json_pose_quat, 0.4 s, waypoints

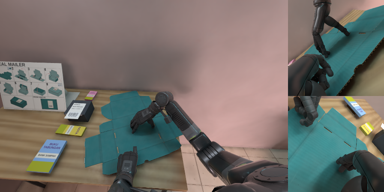R 427 -156 19, 1 1 -100, 9 100 1, 93, tips 16 -9 124, 21 106 124, 6 92 128, -13 107 122, -28 104 102. L 280 -57 13, 27 -12 -96, -87 39 -29, 29, tips 15 -17 106, 16 -79 107, 6 -44 75, -10 -40 66, -21 -39 59. Base. Camera 77 -29 612, 69 -25 -68, -34 -94 0
{"right": {"position": [0.427, -0.156, 0.019], "rotation": [0.003, 0.047, 0.999, 0.005], "gripper": 0.093, "thumb": [0.016, -0.009, 0.124], "index": [0.021, 0.106, 0.124], "middle": [0.006, 0.092, 0.128], "ring": [-0.013, 0.107, 0.122], "little": [-0.028, 0.104, 0.102]}, "left": {"position": [0.280, -0.057, 0.013], "rotation": [0.083, -0.538, 0.830, -0.124], "gripper": 0.029, "thumb": [0.015, -0.017, 0.106], "index": [0.016, -0.079, 0.107], "middle": [0.006, -0.044, 0.075], "ring": [-0.010, -0.040, 0.066], "little": [-0.021, -0.039, 0.059]}, "base": [0.000, 0.000, 0.000]}

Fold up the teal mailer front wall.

{"right": {"position": [0.426, -0.167, 0.005], "rotation": [0.002, 0.047, 0.999, 0.001], "gripper": 0.096, "thumb": [0.015, -0.011, 0.123], "middle": [0.003, 0.109, 0.125]}, "left": {"position": [0.298, -0.050, 0.026], "rotation": [0.091, -0.526, 0.833, -0.143], "gripper": 0.030, "thumb": [0.016, -0.016, 0.106], "index": [0.015, -0.078, 0.107], "ring": [-0.010, -0.040, 0.067], "little": [-0.021, -0.039, 0.060]}}
